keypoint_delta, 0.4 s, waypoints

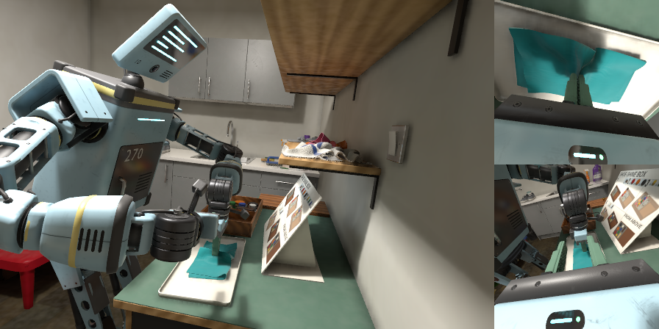R -90 238 646, 9 17 98, 100 -1 -9, 39. L -66 425 834, 0 100 0, -12 0 -99, 2. Base. Camera 1259, 1 15 99, 100 -9 0

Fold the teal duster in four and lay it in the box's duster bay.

R500500500 L500516501501501503500501494 B500500500
